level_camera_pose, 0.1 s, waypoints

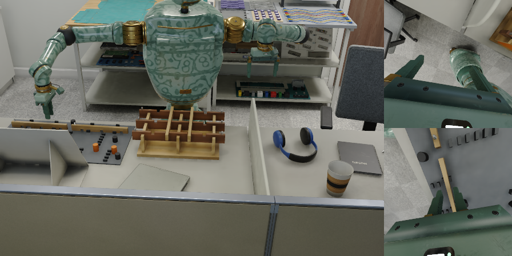R -628 925 1615, 1 100 1, -10 1 -100, 26. L 324 773 1733, 0 100 0, -99 0 -13, 110. Base. Camera 1007, 1 52 85, 100 -1 0
R343731654501600501490501400026 L581693683500600500401500487110 B500500500

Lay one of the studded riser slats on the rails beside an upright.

R343742654
